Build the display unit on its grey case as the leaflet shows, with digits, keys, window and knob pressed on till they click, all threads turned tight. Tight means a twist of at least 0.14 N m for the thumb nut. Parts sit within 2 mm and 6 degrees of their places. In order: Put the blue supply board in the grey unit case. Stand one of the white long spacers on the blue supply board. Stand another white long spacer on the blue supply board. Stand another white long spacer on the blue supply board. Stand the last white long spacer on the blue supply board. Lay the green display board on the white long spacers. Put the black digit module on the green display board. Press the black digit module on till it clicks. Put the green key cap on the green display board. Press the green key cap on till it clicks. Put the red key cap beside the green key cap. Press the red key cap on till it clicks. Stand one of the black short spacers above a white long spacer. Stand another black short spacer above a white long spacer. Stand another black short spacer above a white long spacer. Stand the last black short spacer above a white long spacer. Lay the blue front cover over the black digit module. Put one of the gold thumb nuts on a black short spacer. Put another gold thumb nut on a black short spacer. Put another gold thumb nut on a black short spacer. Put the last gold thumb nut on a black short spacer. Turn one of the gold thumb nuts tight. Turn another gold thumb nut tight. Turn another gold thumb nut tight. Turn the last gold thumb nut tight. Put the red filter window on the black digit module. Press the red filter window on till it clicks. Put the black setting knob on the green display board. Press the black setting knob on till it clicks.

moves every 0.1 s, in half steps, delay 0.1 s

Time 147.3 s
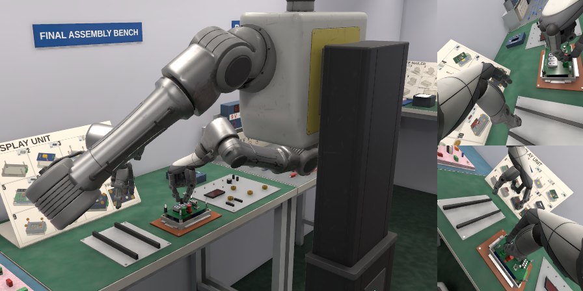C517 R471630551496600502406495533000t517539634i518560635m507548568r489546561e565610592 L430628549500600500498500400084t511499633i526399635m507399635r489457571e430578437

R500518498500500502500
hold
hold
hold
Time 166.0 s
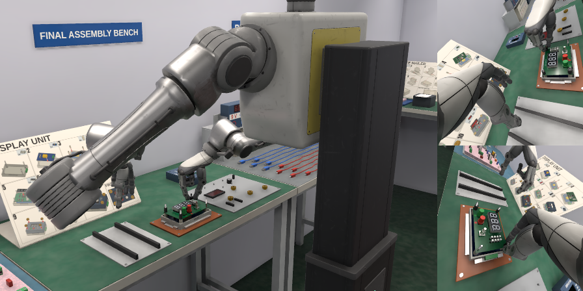C517 R476641582495600499402495481002t516536634i517561636m507549568r489546560e581587628 L430628549500600500498500400084t511499633i526399635m507399635r489457571e430578436

Rt499497500i499503500
hold
Rt500499500i499504500m500500502r500499503
Rt500501500m500498507r500499506
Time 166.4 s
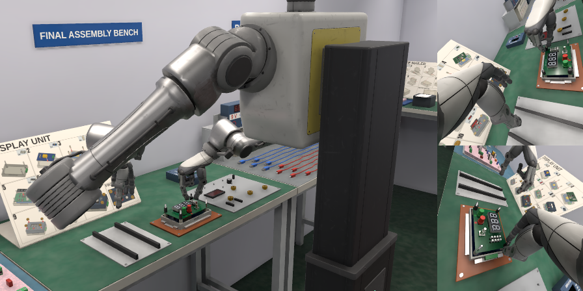C517 R476641582495600499402495481006t516534634i517563636m507549568r489546561e581587628 L430628549500600500498500400084t511499633i526399635m507399635r489457571e430578436

R502490500t500499500i500504500m500499505r500499506
R502474500t500499500m500499507r500499506
R504462503m500500506r500498505
R507460509500502500500m500500505
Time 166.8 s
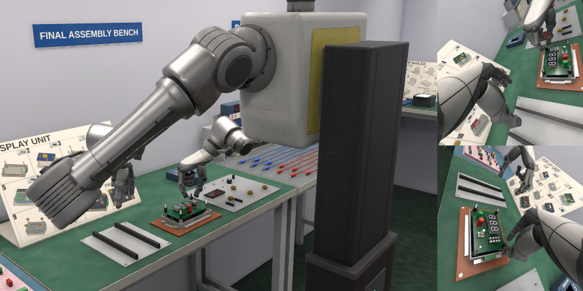C517 R476637582495600499402495481008t516533634i517568636m507547577r489544569e581585629 L430628549500600500498500400084t511499633i526399635m507399635r489457571e430578436

R516466527500506500500e512470524
R528476551500510500500m500500501r500500501
R541488580500514500500
R554498602500518500500
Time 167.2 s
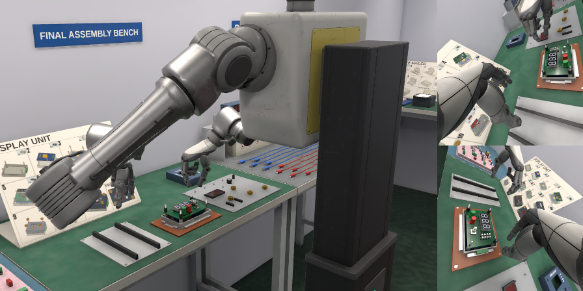C517 R481632592495600500401495488008t516533634i517568636m507547580r489543571e588579634 L430628549500600500498500400084t511499633i526399635m507399635r489457571e430578436

R560504615500522500500
R563508622500524500500
R563510622500522500500
R561512622502522500500
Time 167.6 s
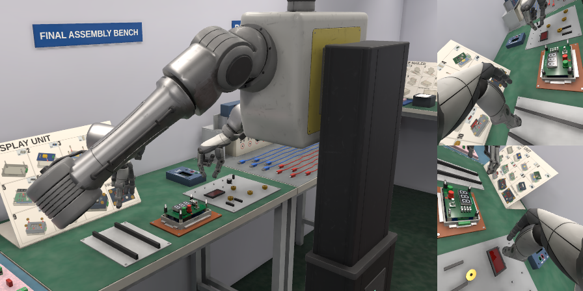C517 R492633614495600500400495502008t516533634i517568636m507547580r489543571e602572637 L430628549500600500498500400084t511499633i526399635m507399635r489457571e430578436

R561514622502522500500
R561516620502524500500e550456502
R560516613502522500500
R554516602500520500500
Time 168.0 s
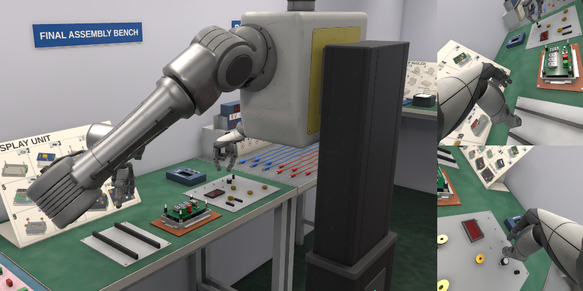C517 R504636639495600501402495518008t516533634i517568636m507547580r489543571e615562637 L430628549500600500498500400084t511499633i526399635m507399635r489457571e430578436

R541516580500516500500
R526514553502510500500
R516510527502506500500
hold
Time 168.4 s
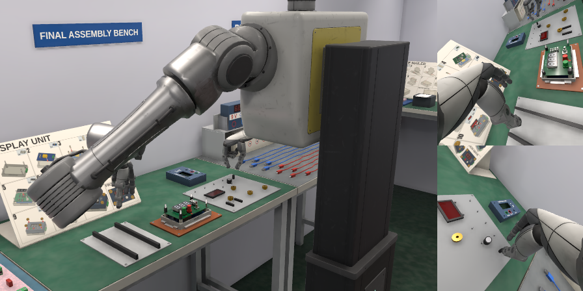C517 R512640654495600501404495527008t516533634i517568636m507547580r489543571e620557637 L431628549500600500498500400084t511499633i526399635m507399635r489457571e431578436

R502498500
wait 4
R501498496
hold
hold
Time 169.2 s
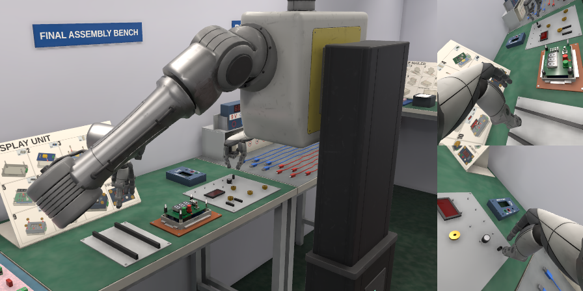C517 R512640655495600501404495528008t516533634i517568636m507547580r489543571e620557637 L430628549500600500498500400084t511499633i526399635m507399635r489457571e431578436

R500498498
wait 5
R500508498
R500518498
R500530498
R500536498
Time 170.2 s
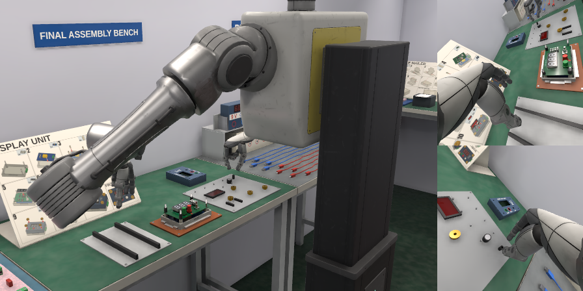C517 R512642655495600501404495528008t516533634i517568636m507547580r489543571e620559636 L430628549500600500498500400084t511499633i526399635m507399635r489457571e431578436

R500534498
R501522496t500502500i500497500
R500510498t501505500i500493500
hold
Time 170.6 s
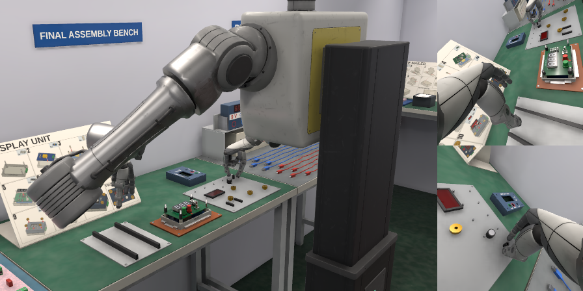C517 R512649655495600501404495528007t516534634i517567636m507547580r489543571e618564635 L430628549500600500498500400084t511499633i526399635m507399635r489457571e431578436

Rt501505500
Rt500501500i501496499
Rt500505498i501492497m500500499r500500498
Rt501508497i502489496m500500496r500500497
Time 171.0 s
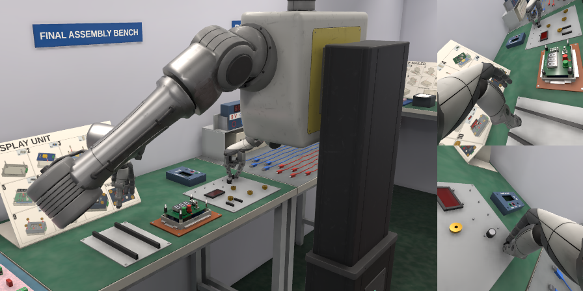C517 R512649655495600501404495528000t516538635i517561636m507547580r489543571e618564634 L430628549500600500498500400084t511499633i526399635m507399635r489457571e431578436

Rt501508497i502492497r500500497
Rt500509498i501493498m500500497r500500497
Rt501508498m500500497r500500497
Rt501508498m500500497r500500497
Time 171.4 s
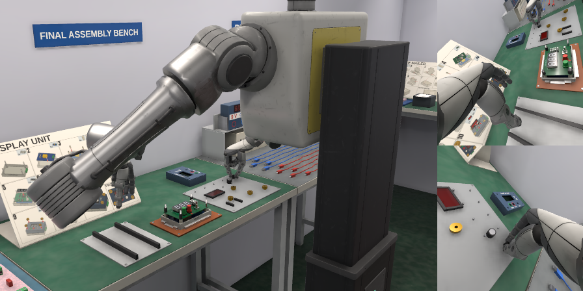C517 R512649655495600501404495528000t517539634i518560635m507547575r489543567e618564634 L430628549500600500498500400084t511499633i526399635m507399635r489457571e431578436

R501496496t500507498i501491497m500500497r500501497
R499486492t501507498m500500497r500501497
R499474484
R491468458m500500497r500501497
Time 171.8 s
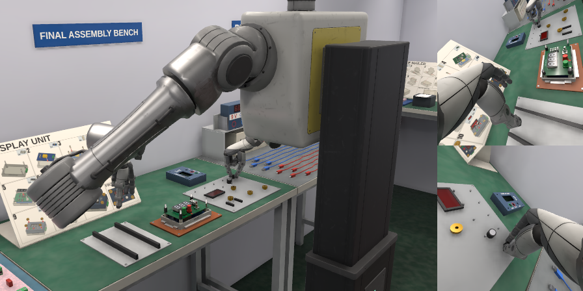C517 R512648654495600501404495528000t517539634i517560636m507547572r489544564e618564634 L430628549500600500498500400084t511499633i526399635m507399635r489457571e431578436

R482468428500502498500
R472468400
R468468385500502500500m500501498r500502499e487544480
R467472379500502500500e480552476
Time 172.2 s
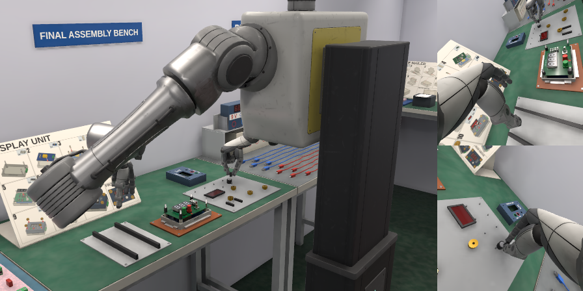C517 R508642642495600502404495529000t517539634i517559636m507547569r489545561e619567632 L431628549500600500498500400084t511499633i526399635m507399635r489457571e431578436

R465474379500502500500e470560473
R466474377500502500500e461566469
R468476377500502500500
R466478377
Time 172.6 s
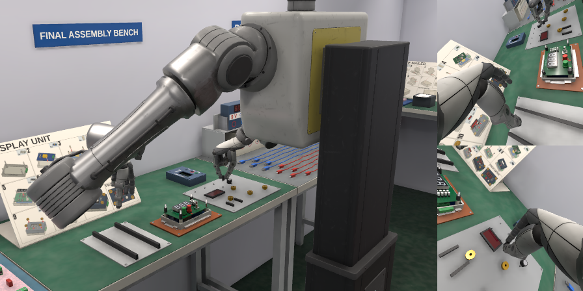C517 R501637617495600502405495530000t517539634i517559636m507548568r489547560e614579626 L430628549500600500498500400084t511499633i526399635m507399635r489457571e430578436

R466480377500502500500
R466482375e428572445
R467484379e424566443
R471488392498502500500e431556442
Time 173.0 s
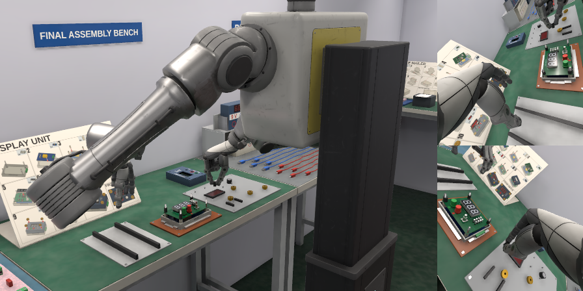C517 R494632591495600502405494532000t517539634i517559636m507548568r489547560e602595615 L430628549500600500498500400084t511499633i526399635m507399635r489457571e430578437

R475496407e440548443
R484508439e464530460
R493516468e486516477
R500514488500500500500e497504491
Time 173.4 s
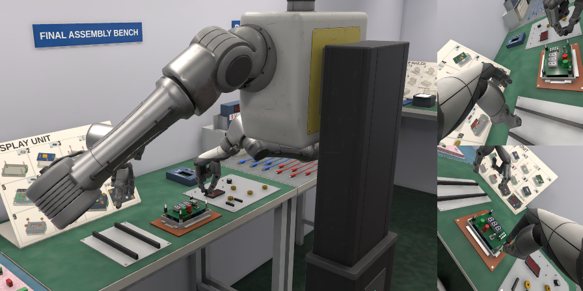C517 R488632572495600502406495533000t517539634i517559636m507548568r489547560e590605603 L430628549500600500498500400084t511499633i526399635m507399635r489457571e430578437

hold
hold
hold
hold
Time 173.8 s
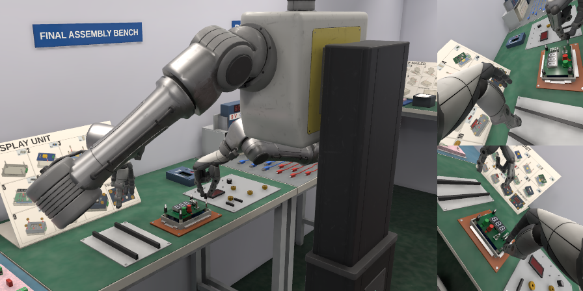C517 R488634571495600502406495533000t517539634i517559636m507548568r489547560e590605603 L430628549500600500498500400084t511499633i526399635m507399635r489457571e430578436

hold
R504498503
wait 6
R504500501
hold
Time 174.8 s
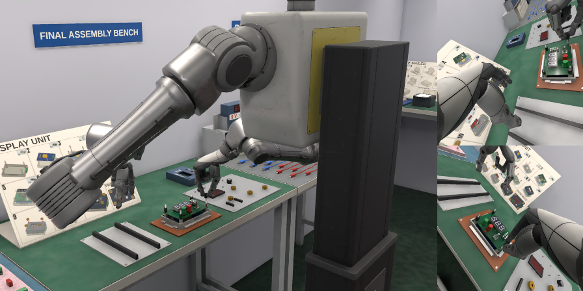C517 R488634571495600502406495533000t517539634i517559636m507548568r489547560e590605603 L430628549500600500498500400084t511499633i526399635m507399635r489457571e431578436

R502504500
R502508498
R502510498
R502510498
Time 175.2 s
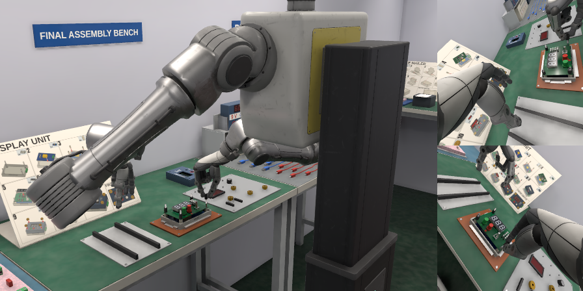C517 R489635572495600502406495533000t517539634i517559636m507548568r489547560e591605603 L430628549500600500498500400084t511499633i526399635m507399635r489457571e431578436

R502510500
R502510500
R502510500
R502510498
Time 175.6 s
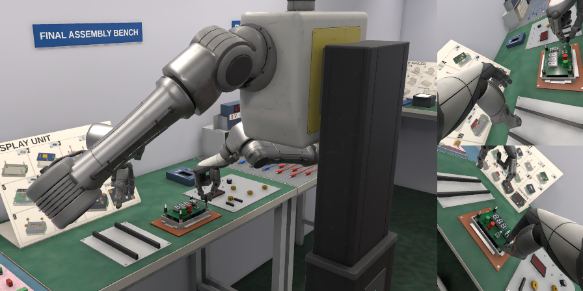C517 R489637572495600502406495533000t517539634i517559636m507548568r489547560e592605603 L430628549500600500498500400084t511499633i526399635m507399635r489457571e431578436

R502510498
R504510501
R504510501t501508497i501493497
R502510500
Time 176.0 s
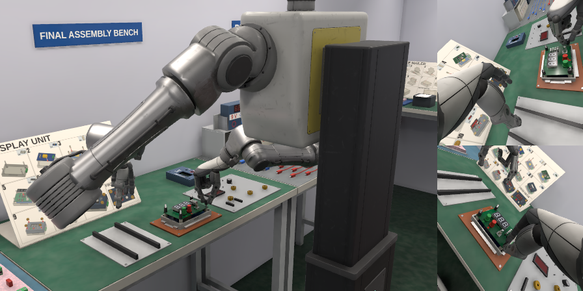C517 R489639571495600502406495533000t517539634i517559636m507548568r489547560e592605602 L430628549500600500498500400084t511499633i526399635m507399635r489457571e431578436

hold
R502502498
hold
R502500500
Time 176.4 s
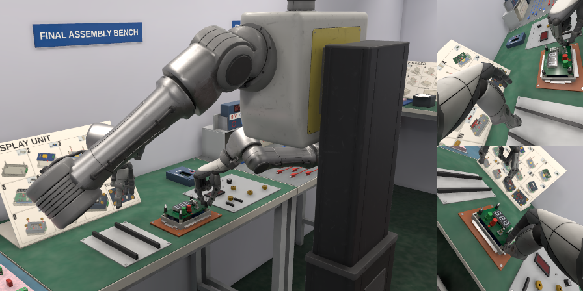C517 R489641571495600502406495533000t517539633i517560635m507548568r489547560e593605602 L430628549500600500498500400084t511499633i526399635m507399635r489457571e431578436

hold
Rt501504499i501496499
Rt500499500i500499500
Ri500501500
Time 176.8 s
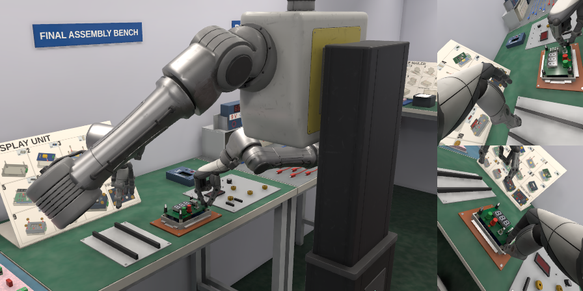C517 R489641572495600502406495533000t517538634i517561636m507548568r489547560e593605602 L430628549500600500498500400084t511499633i526399635m507399635r489457571e430578436

hold
Rt500499500i500501500
Ri500501500
Ri500501500
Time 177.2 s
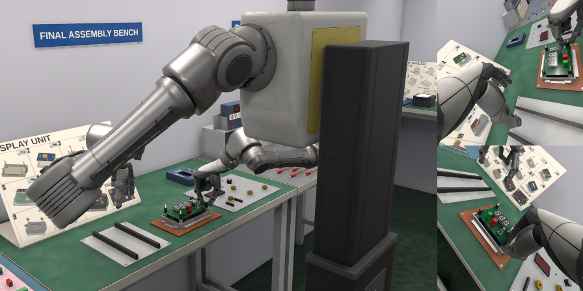C517 R489641572495600502406495533002t516537634i517562635m507548568r489547560e593605602 L430628549500600500498500400084t511499633i526399635m507399635r489457571e430578436

hold
R502490498i499503500m500499505r500498504
R502474498r500497507
R501462504500498500500m499499508r500497507
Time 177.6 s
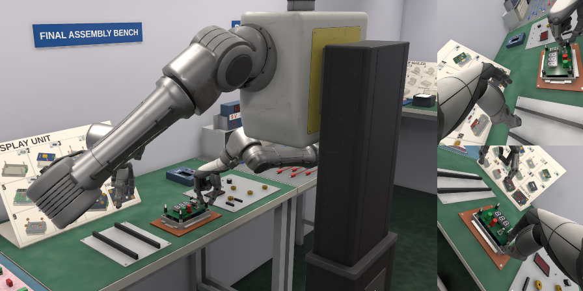C517 R489640571495600502406495533003t516537634i517564635m507548570r489546563e593605602 L430628549500600500498500400084t511499633i526399635m507399635r489457571e430578436

R498460510500496500500t500499501i500501500r500499506e485488528
R493468527498490500500m500501504r500500504
R487478553496480499500m500500502
R483486576494468501500m500500502
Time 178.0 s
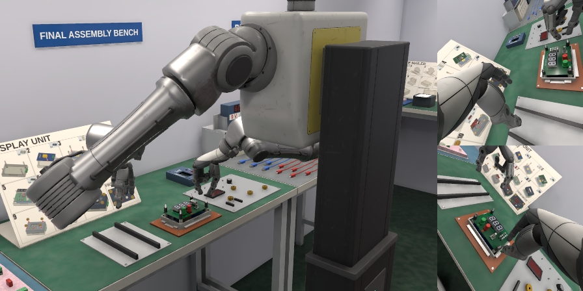C517 R487633577496600500403496526005t516536635i517565635m507547577r489544570e591600611 L430628549500600500498500400084t511499633i526399635m507399635r489457571e430578437

R478492596492462501500m500500502r500500501
R475498603492458499500m500500502
R474500605492458499500
R475500599492462499500
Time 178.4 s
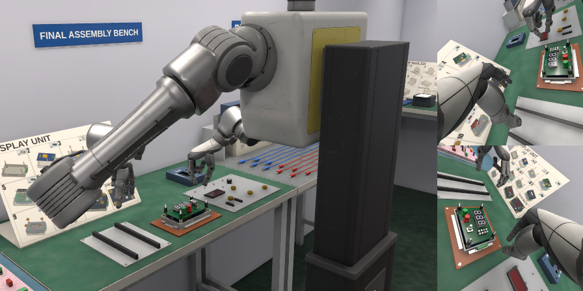C517 R482632597497600494400497497004t516535635i517565635m507547580r489544571e591581632 L430628549500600500498500400084t511499633i526399635m507399635r489457571e431578436

R477500587492466499500
R481500580494470499500
R482502572494472499500
R483502566494474499500
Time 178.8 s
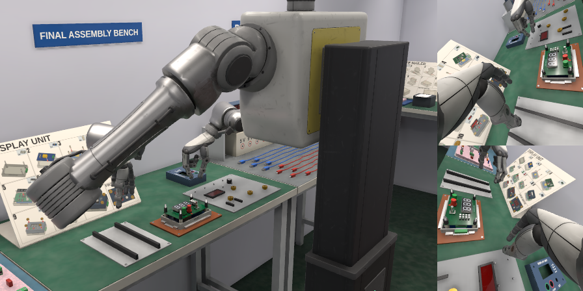C517 R477633613501599490403498474004t516535635i517565635m507547580r489544571e585562645 L430628549500600500498500400084t511499633i526399635m507399635r489457571e431578436

R484502562496476497500
R486502559496478497500
R487502557496478497500e447456515
R485504554496478497500e446474507
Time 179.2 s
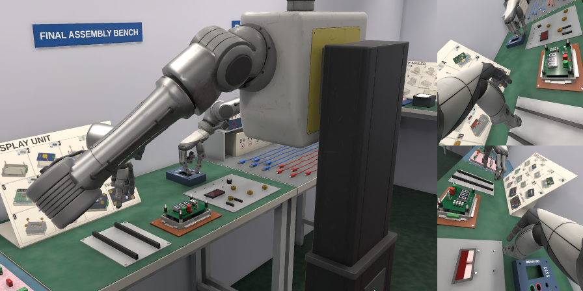C517 R475634624503599487408498461004t516535635i517565635m507547580r489544571e577552649 L430628549500600500498500400084t511499633i526399635m507399635r489457571e431578436

R485504552498478498500
R485504554498476498500
R484504558497474495500
R481506564497472495500
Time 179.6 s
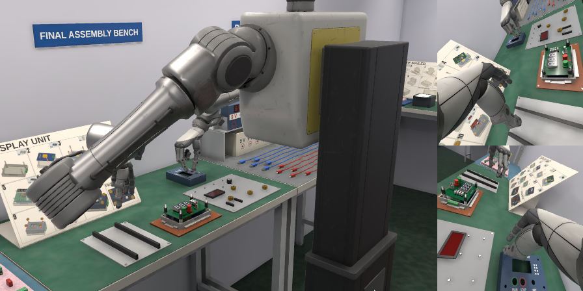C517 R471635636507599486416499446004t516535635i517565635m507547580r489544571e568550650 L430628549500600500498500400084t511499633i526399635m507399635r489457571e431578436

R478508571497470495500
R481508568499472496500
R485508554499476496500
R492508537501482496500
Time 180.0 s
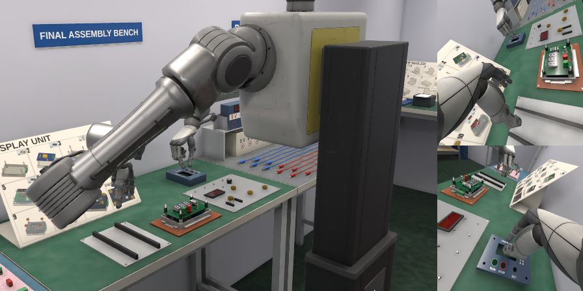C517 R467637652513598485429498429004t516535635i517565635m507547580r489544571e547554643 L430628549500600500498500400084t511499633i526399635m507399635r489457571e431578436

R496506522503490496500
R500504510502494498500
R503502505
hold
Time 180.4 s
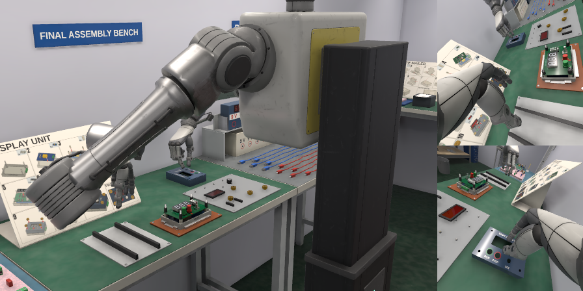C517 R466638655515598485433499426004t516535635i517565635m507547580r489544571e540555640 L430628549500600500498500400084t511499633i526399635m507399635r489457571e431578436

hold
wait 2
R503496496
hold
R505496497
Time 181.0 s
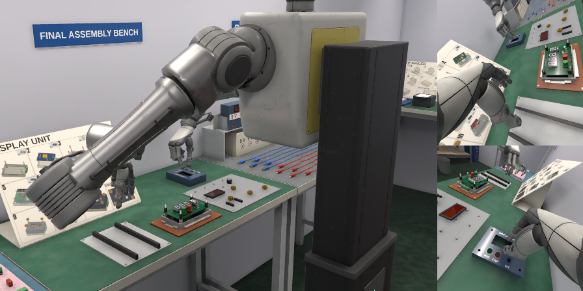C517 R466639655515598486433500425004t516535635i517565635m507547580r489544571e539555640 L430628549500600500498500400084t511499633i526399635m507399635r489457571e431578436

hold
hold
hold
Ri500501500
Rt499495501i500507502m500500505
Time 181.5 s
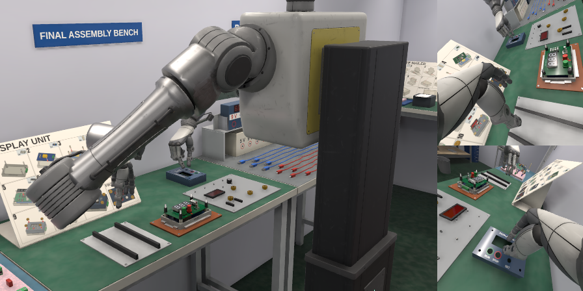C517 R466639655515598486433500426004t516535635i517565635m507547580r489544571e540555640 L430628549500600500498500400084t511499633i526399635m507399635r489457571e431578436

Rt497482502i501522503m499503522
Rt494466501i503534502m498525545
Rt494462497i507536497m499554546
Rt496473496i507524496m501558529
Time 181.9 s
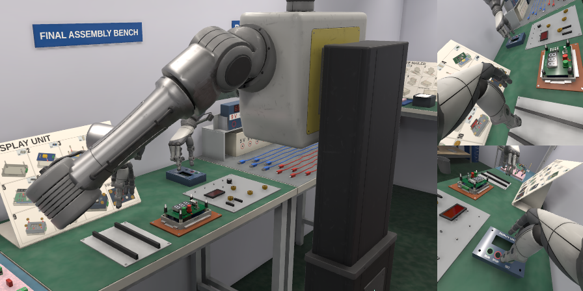C517 R466639655515598486433500425067t511503636i520601638m505572627r489544571e540555640 L430628549500600500498500400084t511499633i526399635m507399635r489457571e431578436

Ri505512497m502537508
Rm501517500
hold
hold
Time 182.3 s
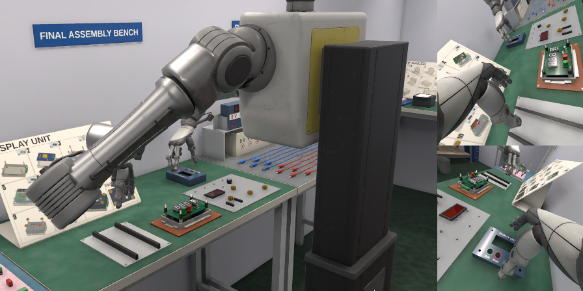C517 R466639655515598486433500425104t509490633i525612635m507611635r489544571e540555640 L430628549500600500498500400084t511499633i526399635m507399635r489457571e431578436

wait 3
R503508496t500503501i500499500m500499500
R503520496500502498500t500502500i500498500m500498500
R502536498t500501500
R502542500
